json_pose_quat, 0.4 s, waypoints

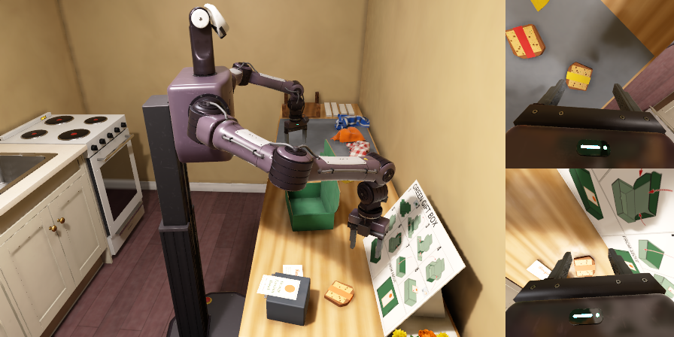R 539 -302 122, 0 -1 -100, 79 -61 0, 69. L 421 569 122, 2 -3 -100, -91 -41 0, 92. Base. Camera 215 -1198 870, -1 89 -45, 100 -1 -4
{"right": {"position": [0.539, -0.302, 0.122], "rotation": [0.003, 0.897, 0.442, -0.004], "gripper": 0.069}, "left": {"position": [0.421, 0.569, 0.122], "rotation": [0.010, 0.839, -0.544, 0.015], "gripper": 0.092}, "base": [0.000, 0.000, 0.000]}

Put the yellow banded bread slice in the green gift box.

{"right": {"position": [0.540, -0.301, 0.122]}, "left": {"position": [0.422, 0.593, 0.122], "rotation": [0.001, 0.817, -0.576, -0.002]}}
